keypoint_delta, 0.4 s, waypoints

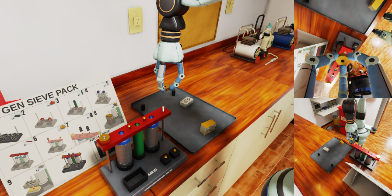R 56 311 542, -6 99 -11, 54 -6 -84, 24, tips 0 -20 146, 16 10 146, -17 10 146. Base. Camera 570, -1 55 83, 100 2 0

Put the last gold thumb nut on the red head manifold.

R494512467510499483498500512t500511495i489492494m514491493 B500500500
